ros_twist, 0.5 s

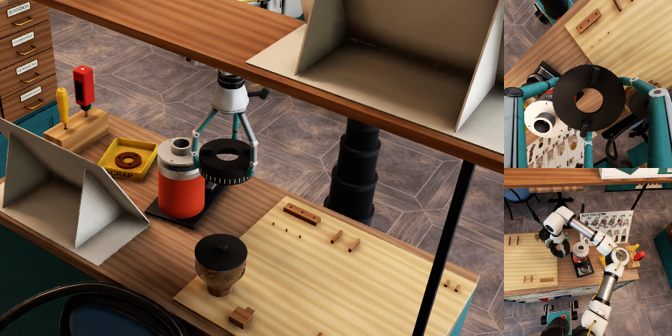R 547 -115 1061, 1 0 -100, 93 36 1, 126, tips 0 -68 199, 61 36 199, -60 36 199. Base. Camera 1653 625 1991, -70 -42 -58, -55 83 6

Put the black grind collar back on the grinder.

twist: {linear: {x: -0.011, y: -0.211, z: -0.001}, angular: {x: -0.01, y: 0.01, z: -0.16}}
gripper: {position: 0.111}
thumb: {thumb_x: 0.000, thumb_y: 0.000, thumb_z: 0.000}
index: {index_x: 0.000, index_y: 0.000, index_z: 0.000}
middle: {middle_x: 0.000, middle_y: 0.000, middle_z: 0.000}
cmd_vel: {linear: {x: 0.000, y: 0.000}, angular: {z: 0.000}}
